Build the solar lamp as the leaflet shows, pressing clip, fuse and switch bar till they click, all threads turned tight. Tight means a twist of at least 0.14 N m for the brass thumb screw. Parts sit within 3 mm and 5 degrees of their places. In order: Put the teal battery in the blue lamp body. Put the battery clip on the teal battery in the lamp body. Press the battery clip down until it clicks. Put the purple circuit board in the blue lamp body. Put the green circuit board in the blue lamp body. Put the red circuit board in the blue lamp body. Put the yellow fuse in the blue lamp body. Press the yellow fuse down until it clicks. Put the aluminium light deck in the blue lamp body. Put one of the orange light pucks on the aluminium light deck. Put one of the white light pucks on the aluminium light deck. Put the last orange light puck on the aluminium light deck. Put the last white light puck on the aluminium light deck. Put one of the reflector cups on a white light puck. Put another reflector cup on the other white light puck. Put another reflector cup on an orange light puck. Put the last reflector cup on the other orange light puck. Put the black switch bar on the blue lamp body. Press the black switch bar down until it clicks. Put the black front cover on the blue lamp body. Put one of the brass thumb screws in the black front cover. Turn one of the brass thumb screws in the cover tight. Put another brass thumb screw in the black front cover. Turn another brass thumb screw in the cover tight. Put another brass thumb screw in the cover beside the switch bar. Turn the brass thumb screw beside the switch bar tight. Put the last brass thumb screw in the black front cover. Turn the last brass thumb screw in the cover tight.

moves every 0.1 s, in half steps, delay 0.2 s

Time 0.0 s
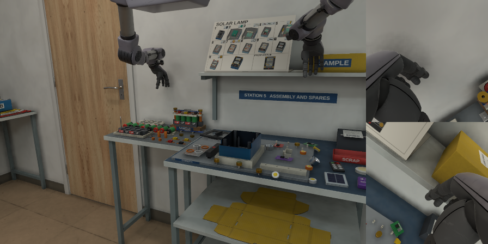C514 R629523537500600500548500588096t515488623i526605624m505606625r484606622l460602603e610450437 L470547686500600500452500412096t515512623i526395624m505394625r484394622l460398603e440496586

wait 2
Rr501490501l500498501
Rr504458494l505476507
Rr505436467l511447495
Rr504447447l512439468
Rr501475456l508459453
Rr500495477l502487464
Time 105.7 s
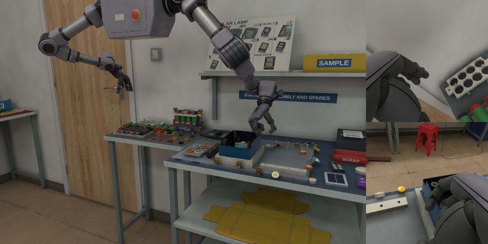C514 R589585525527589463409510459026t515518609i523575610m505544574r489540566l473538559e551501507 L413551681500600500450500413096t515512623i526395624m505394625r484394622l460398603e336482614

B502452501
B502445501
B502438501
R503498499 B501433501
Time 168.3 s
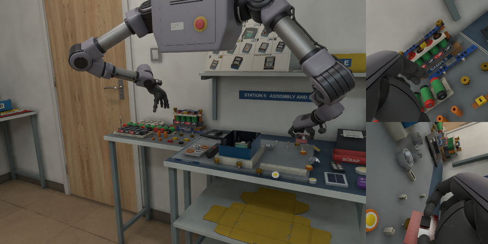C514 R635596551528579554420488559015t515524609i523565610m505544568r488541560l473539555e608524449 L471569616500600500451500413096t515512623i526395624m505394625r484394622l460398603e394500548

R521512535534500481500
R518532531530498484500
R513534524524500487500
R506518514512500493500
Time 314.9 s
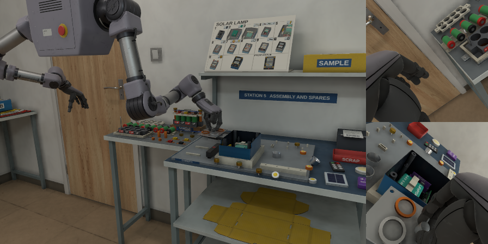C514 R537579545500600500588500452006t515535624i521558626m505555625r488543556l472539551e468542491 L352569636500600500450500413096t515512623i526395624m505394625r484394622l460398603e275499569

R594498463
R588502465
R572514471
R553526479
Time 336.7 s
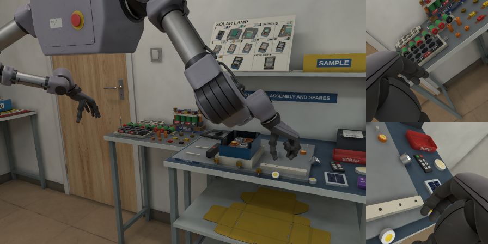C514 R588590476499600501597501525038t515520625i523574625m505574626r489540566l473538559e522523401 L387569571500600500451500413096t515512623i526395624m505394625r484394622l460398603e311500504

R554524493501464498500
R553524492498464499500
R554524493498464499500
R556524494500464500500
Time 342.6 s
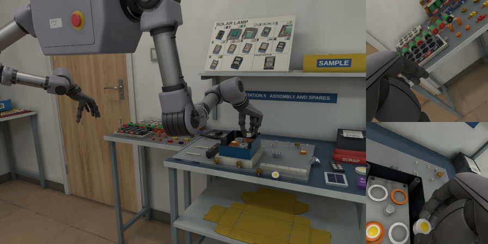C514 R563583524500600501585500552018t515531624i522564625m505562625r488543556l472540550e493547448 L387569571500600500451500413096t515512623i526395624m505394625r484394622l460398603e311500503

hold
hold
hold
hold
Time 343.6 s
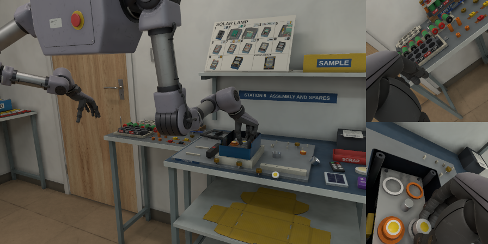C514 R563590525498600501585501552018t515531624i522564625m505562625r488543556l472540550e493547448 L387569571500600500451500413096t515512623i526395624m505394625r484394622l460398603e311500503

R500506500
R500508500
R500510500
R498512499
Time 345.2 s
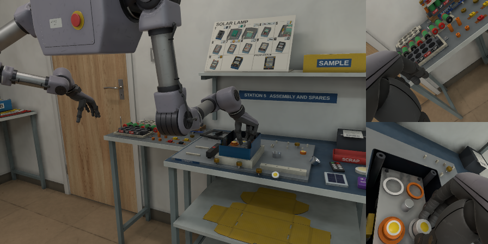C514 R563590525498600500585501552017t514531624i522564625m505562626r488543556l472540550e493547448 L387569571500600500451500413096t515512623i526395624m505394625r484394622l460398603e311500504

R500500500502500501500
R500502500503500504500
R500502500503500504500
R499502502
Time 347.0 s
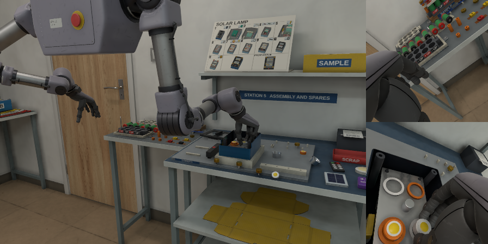C514 R563591525496600502585502552018t515531624i522564625m505562625r488543556l472540550e494547447 L387569571500600500451500413096t515512623i526395624m505394625r484394622l460398603e311500504

hold
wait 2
R500502500
R500504500499500502500
R500508500t500511497
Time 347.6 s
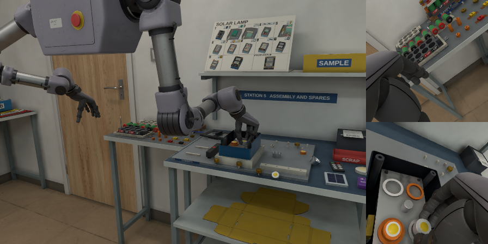C514 R563590525496600502585502552018t515531624i522564625m505562626r488543556l472540550e494547447 L387569571500600500451500413096t515512623i526395624m505394625r484394622l460398603e311500504

R502508501
R502510501
R500512500
R498500499
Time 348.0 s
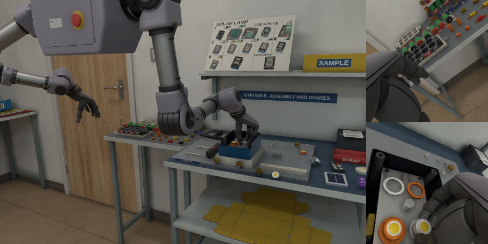C514 R563591525496600502585503552018t515530624i522564625m505562625r488543556l472540550e494547448 L387569571500600500451500413096t515512623i526395624m505394625r484394622l460398603e311500503

hold
hold
hold
R500500500
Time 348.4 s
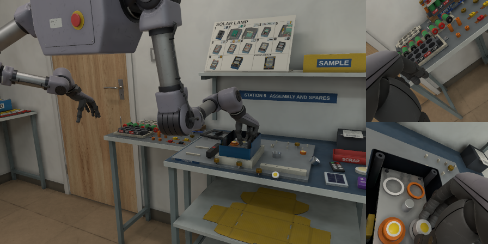C514 R563591525496600502585503552018t514530624i522564625m505562625r488543556l472540550e494547448 L387569571500600500451500413096t515512623i526395624m505394625r484394622l460398603e311500503

hold
Rt501508498i500497499m500498499
Rt500502500i500499500m500499500
Rt500499500i500501500m500501500
hold
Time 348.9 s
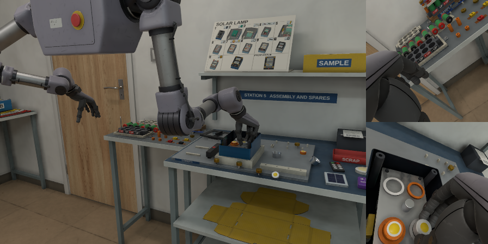C514 R563591525496600502585503552018t514530624i522564625m505562625r488543556l472540550e494547448 L387569571500600500451500413096t515512623i526395624m505394625r484394622l460398603e311500504

Rt500499500i500501500m500501500
Ri500501500m500502500
Rt500496500i500504500m500505500
Rt501495500i501506500m500509500r500499504l500499503
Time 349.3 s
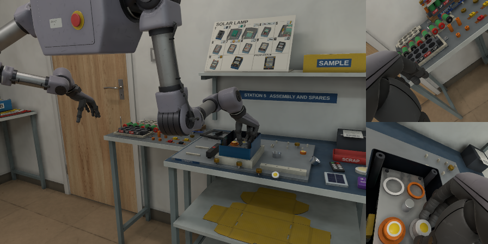C514 R563591525496600502585503552022t514528625i522565625m505563625r488543556l472540550e494547448 L387569571500600500451500413096t515512623i526395624m505394625r484394622l460398603e311500504

Ri500504500m500507500r500498506l500499504
Rm500503500r500497507l500499504
Rr500499506l500499505
Rr500500504l500499504
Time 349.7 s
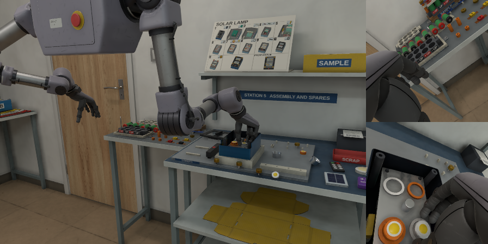C514 R563591525496600502585503552032t515523625i523570625m505571625r489540561l473539554e494547448 L387569571500600500451500413096t515512623i526395624m505394625r484394622l460398603e311500504

Rr500500503l500499504
hold
hold
hold
hold
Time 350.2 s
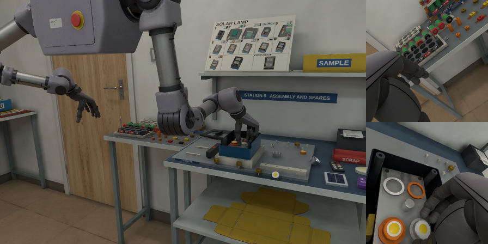C514 R563591525496600502585503552032t515523625i523570625m505570625r489540566l473538559e494547448 L387569571500600500451500413096t515512623i526395624m505394625r484394622l460398603e311500504

hold
R501500498
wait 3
R500480500
R500460500t500499500i500502500m500501500
R500448500t500498500i500503500m500503500
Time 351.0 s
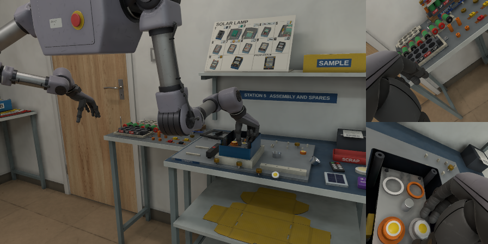C514 R563590525496600502585503552032t515523625i523570625m505570625r489540566l473538559e494547447 L387569571500600500451500413096t515512623i526395624m505394625r484394622l460398603e311500504

R500452500
R500470500t500498500
R500488500
hold
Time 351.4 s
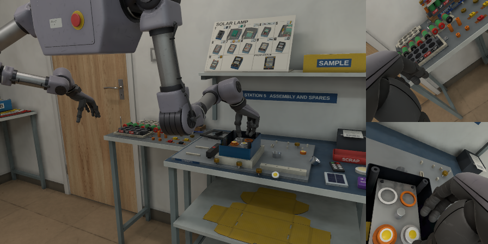C514 R563581525496600502585503552037t515521625i523573625m505573625r489540566l473538559e495547448 L387569571500600500451500413096t515512623i526395624m505394625r484394622l460398603e311500503

hold
hold
B507495500
B518486500
R507498504498500499500 B531476500
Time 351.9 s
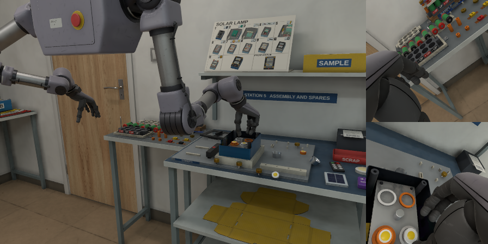C514 R563581525495600502585503552038t515520625i523573625m505573625r489540566l473538559e496547448 L387569571500600500451500413096t515512623i526395624m505394625r484394622l460398603e311500504

B541469500
B546465500
B547464500
B543467500
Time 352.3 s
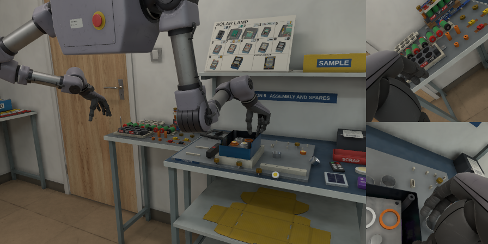C514 R581580533496600501585503552038t515520625i523573625m505573625r489540566l473538559e514547456 L405569579500600500451500413096t515512623i526395624m505394625r484394622l460398603e329500511

B535473501
B523482501
B511492500
hold
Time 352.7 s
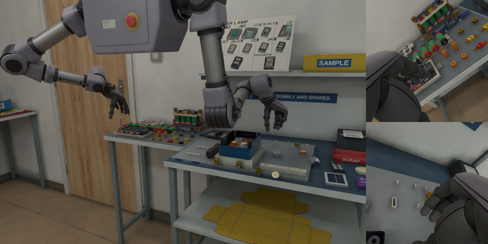C514 R599580541496600501585503552038t515520625i523573625m505573625r489540566l473538559e531547464 L423569586500600500451500413096t515512623i526395624m505394625r484394622l460398603e346500518

hold
hold
hold
hold
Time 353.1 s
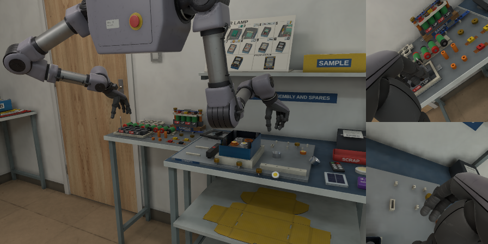C514 R599581540496600501585503552038t515520625i523573625m505573625r489540566l473538559e531547464 L423569586500600500451500413096t515512623i526395624m505394625r484394622l460398603e346500519

hold
R514508498500484500500
R529514496501468498500
R537518493501460498500
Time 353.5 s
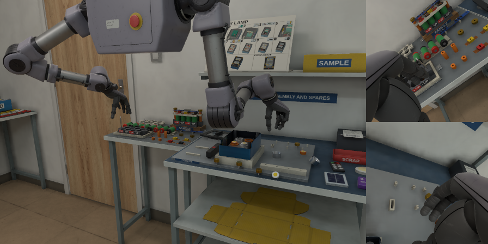C514 R600581541496600501583503555038t515520625i523573625m505573625r489540566l473538559e533546463 L423569587500600500451500413096t515512623i526395624m505394625r484394622l460398603e347500519

R534518494501458498500
R532518493501460498500
R534518494501460498500
R536518495500460500500
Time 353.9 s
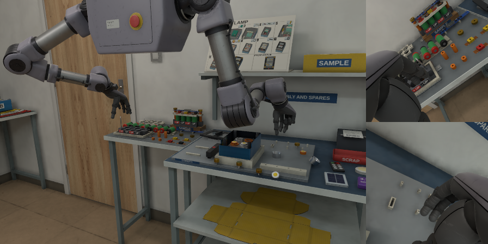C514 R607585539497600500564502577038t515520625i523573625m505573625r489540566l473538559e545544456 L423569587500600500451500413096t515512623i526395624m505394625r484394622l460398603e347500519

R536518495501460498500
R534518494501460498500
R534518494501460498500
R534518494503460499500
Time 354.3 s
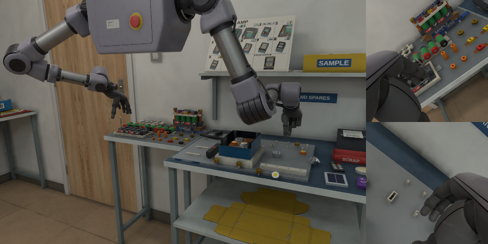C514 R614589538498600499540502592038t515520625i523573625m505573625r489540566l473538559e556539453 L423569586500600500451500413096t515512623i526395624m505394625r484394622l460398603e347500519

R536518495503458499500
R534518494500460500500
R533518496500460500500
R534518494501460498500
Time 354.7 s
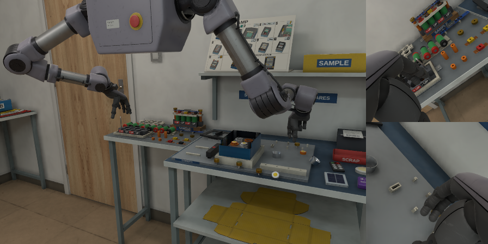C514 R621593537499600499512501599038t515520625i523573625m505573625r489540566l473538559e566534456 L423569586500600500451500413096t515512623i526395624m505394625r484394622l460398603e347500519

R535520493501460498500
R535518493501460498500
R533516496501460498500
R521510499500474500500
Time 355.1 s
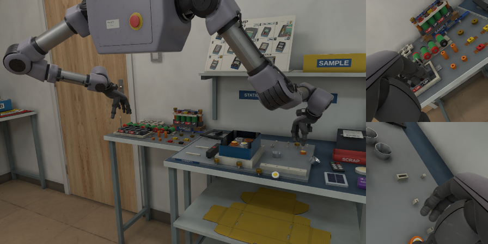C514 R628597536500600500483500599038t515520625i523573625m505573625r489540566l473538559e574529465 L423569586500600500451500413096t515512623i526395624m505394625r484394622l460398603e347500519

hold
hold
hold
R501522498501500498500
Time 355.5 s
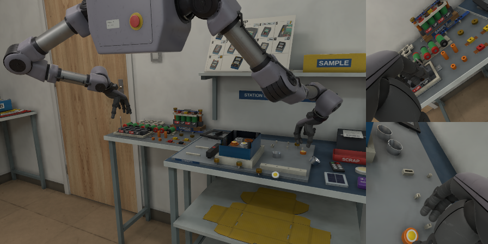C514 R631598536499600500472500596038t515520625i523573625m505573625r489540566l473538559e577526471 L423569586500600500451500413096t515512623i526395624m505394625r484394622l460398603e347500519

R501542498
R498546499
R499534502
R500520500
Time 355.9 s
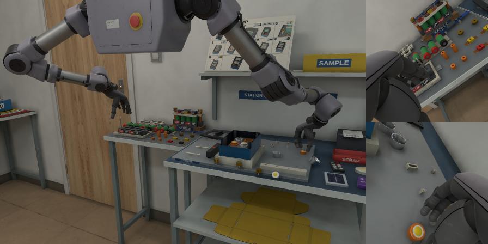C514 R631604535500600500472500596038t515520625i523573625m505573625r489540566l473538559e577526475 L423569587500600500451500413096t515512623i526395624m505394625r484394622l460398603e347500519

hold
hold
Rt500503500i500499500m500499500
Rt500507500i500495500m500495500
hold
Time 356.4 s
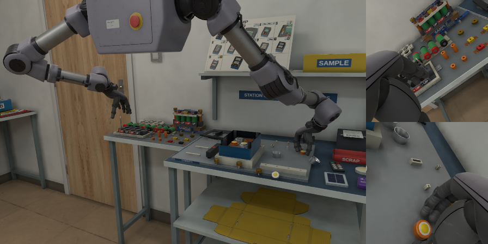C514 R631607535500600500472500596037t515521625i523573625m505573625r489540566l473538559e577525477 L423569587500600500451500413096t515512623i526395624m505394625r484394622l460398603e347500519

Rt500506500i500495500m500495500
Rt500505500i500495500m500495500
Rt500505500i500495500m500495500
Rt500505500i500495500m500495500
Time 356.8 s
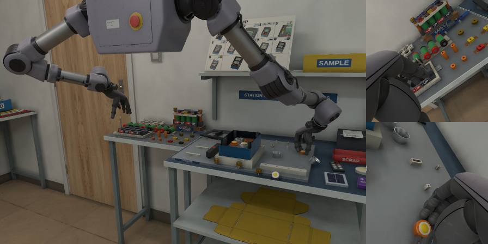C514 R631607535500600500472500596024t515528625i522567625m505567625r489540566l473538559e577525477 L423569587500600500451500413096t515512623i526395624m505394625r484394622l460398603e347500519

Rt500501500i500499500m500495500
Rt500503499i500499500m500499500
Rt501508498i500497499m500498499r500500499
Rt501512496i500495498m500497498r500500497l500500497
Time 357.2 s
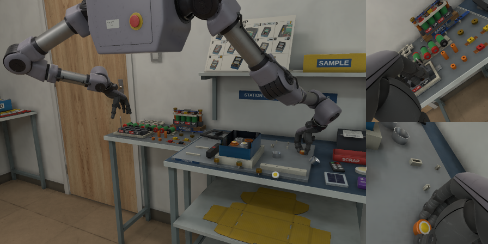C514 R631607535500600500472500596020t515529625i522565626m505563626r489540566l473538559e577525477 L423569587500600500451500413096t515512623i526395624m505394625r484394622l460398603e347500519

Rt501510497
Rr500500497
Ri500494499m500496498r500500497l500500498
Rl500500498
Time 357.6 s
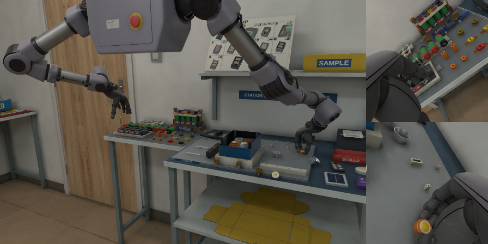C514 R631607535500600500472500596018t515531624i522565625m505564625r489540563l473538556e577525477 L423569587500600500451500413096t515512623i526395624m505394625r484394622l460398603e347500519

Rt501509498r500500497l500500498
Rm500496499r500501497l500501498
R500496500t501510498l500501498
R498476499r500501498l500501498
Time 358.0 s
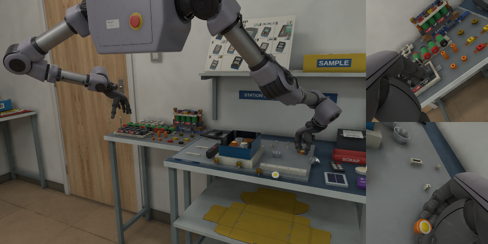C514 R631607535500600500472500596018t515531624i522564625m505564625r489540559l473538554e577525477 L423569587500600500451500413096t515512623i526395624m505394625r484394622l460398603e347500519

R493454501m500495498r500501498l500501498
R466442501500496500500t501511497
R435442506500492500500t501512497i499493498r500501499l500501499
R412448506499488502500r500501499
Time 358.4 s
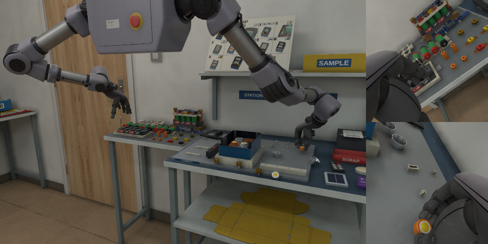C514 R629599536501600500471500596018t515531625i522564625m505564625r488541557l472539552e575528469 L423569587500600500451500413096t515512623i526395624m505394625r484394622l460398603e347500519

R407452508499488502500
R406452510499488502500m500494498r500501499
R404452509501488503500
R404452509501488503500
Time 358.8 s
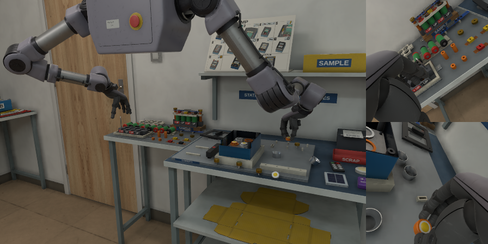C514 R610588537501600499464501593018t514531625i522564625m505564625r488543556l472540551e568533456 L423569587500600500451500413096t515512623i526395624m505394625r484394622l460398603e347500519

R406456510499488502500
R404466511498486504500
R402484510498486504500
R404508509499488502500
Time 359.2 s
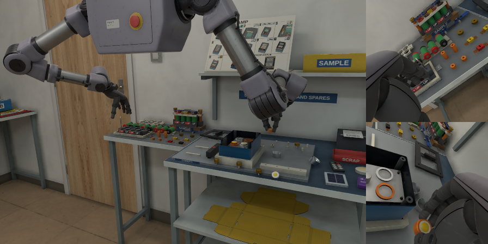C514 R590579539500600499455501590018t514531625i522564625m505563625r488543555l472540551e560537452 L423569587500600500451500413096t515512623i526395624m505394625r484394622l460398603e347500519

R412528508499488502500
R441548507
R471560504499496502500
R490544502
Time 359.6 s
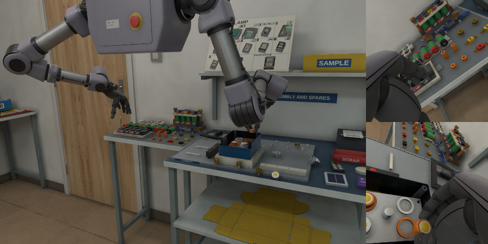C514 R573584540499600499449501586018t514531625i522564625m505563625r488543555l472540551e544544455 L423569587500600500451500413096t515512623i526395624m505394625r484394622l460398603e347500519

hold
hold
hold
R500500500
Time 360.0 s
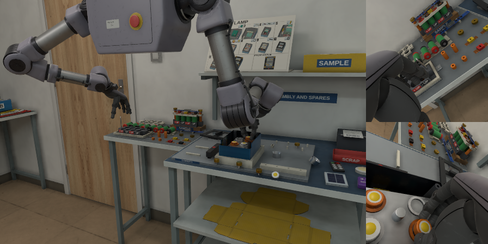C514 R572590541499600498448501586018t514531625i522564625m505563625r488543555l472540551e542544457 L423569587500600500451500413096t515512623i526395624m505394625r484394622l460398603e347500519

R502502501
R502504501499500502500
R501504503
hold
R500504500
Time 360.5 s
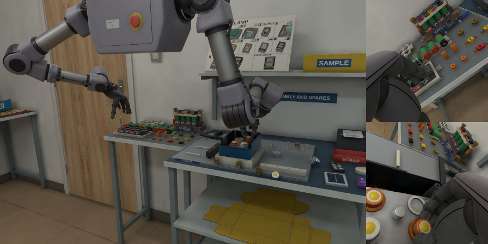C514 R572590541498600498448501586018t514531625i522564625m505563625r488543555l472540551e542544457 L423569586500600500451500413096t515512623i526395624m505394625r484394622l460398603e347500519

R501508498
R500510500
R500500500
hold
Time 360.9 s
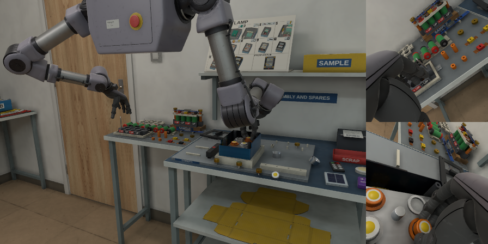C514 R572591541498600498448500585018t515531625i522564625m505563625r488543555l472540551e542544457 L423569586500600500451500413096t515512623i526395624m505394625r484394622l460398603e347500519

hold
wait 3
Rt502512497i500494499m500496499
R498500499t501505499i500497500m500498500
Rt500499500i500501500m500501500
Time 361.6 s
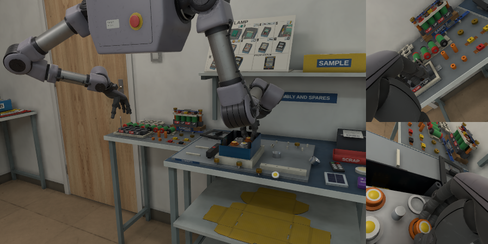C514 R572591541498600498448501586018t515531625i522564625m505563625r488543555l472540551e542544457 L423569587500600500451500413096t515512623i526395624m505394625r484394622l460398603e347500519

hold
Rt500499500
Ri500501500m500501500
Rt500498500i500502500m500502500
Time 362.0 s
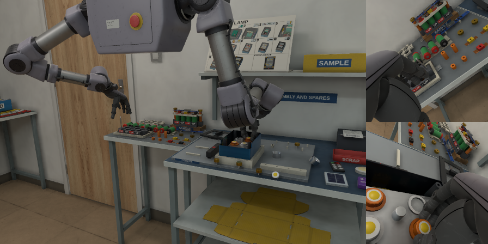C514 R572591541498600498448501586021t515529625i522565625m505564625r488543555l472540551e542545457 L423569587500600500451500413096t515512623i526395624m505394625r484394622l460398603e347500519

Rt500494499i501506500m500507500r500499502l500499501
Rt500493499m500509500r500499505l500499504
Rt500496499m500506500r500499506l501498505
Ri500502500m500502500r500499505l500498505
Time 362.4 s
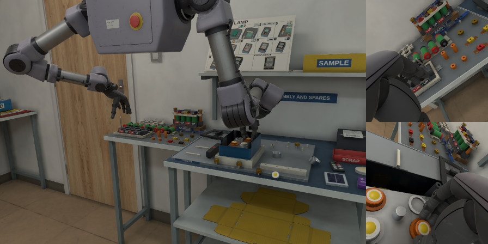C514 R572591541498600498448501586028t515526625i522569625m505568625r488542556l472539552e542545457 L423569587500600500451500413096t515512623i526395624m505394625r484394622l460398603e347500519

Rm500498500r500499505l500499504
Rr500499504l500500503
Rr500499504
hold
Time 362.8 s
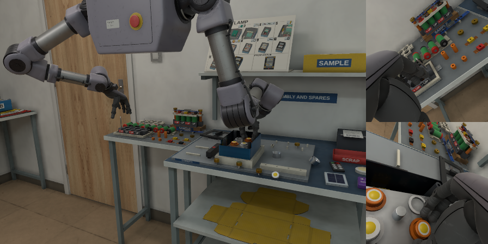C514 R572591541498600498448501586033t515523624i523571625m505571625r489541563l473537558e542545457 L423569587500600500451500413096t515512623i526395624m505394625r484394622l460398603e347500519

Rl500500501
R500486500
R500466500t500499500i500502500m500502500
R500452500t500497500m500503500
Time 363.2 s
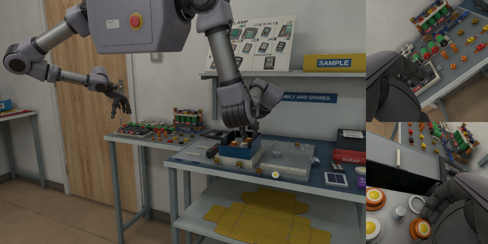C514 R572590541498600498448501586033t515523624i523571625m505570625r489540566l473538559e542544457 L423569587500600500451500413096t515512623i526395624m505394625r484394622l460398603e347500519

R500450500i500502500
R500464500
R500484500
R500498500
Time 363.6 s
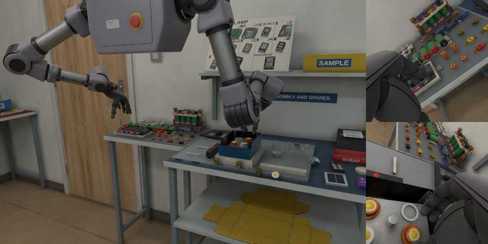C514 R572581541498600498448501586038t515520624i523573625m505573625r489540566l473538560e544544456 L423569587500600500451500413096t515512623i526395624m505394625r484394622l460398603e347500519

R500500500
hold
B496503500
B486509500
B472517500
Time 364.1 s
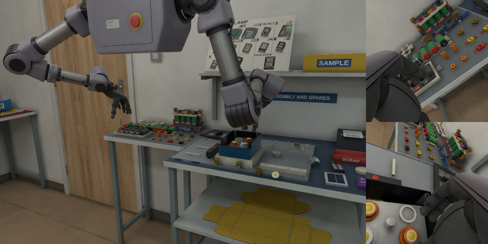C514 R572580541498600498448501586038t515520624i523573625m505573625r489540566l473538560e544544456 L423569587500600500451500413096t515512623i526395624m505394625r484394622l460398603e346500519

B461524500
B452530500
B447532500
B447532500
